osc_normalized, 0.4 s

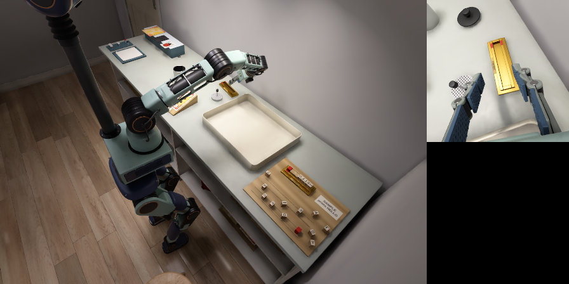R 699 240 916, 4 66 -75, 100 -8 -2, 54. Base. Camera -96 -673 1714, 38 54 -75, 83 -55 3

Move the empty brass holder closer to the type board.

[0.009, 0.028, -0.061, 0.002, -0.009, 0.018, 0.22, 0.000, 0.000, 0.000]
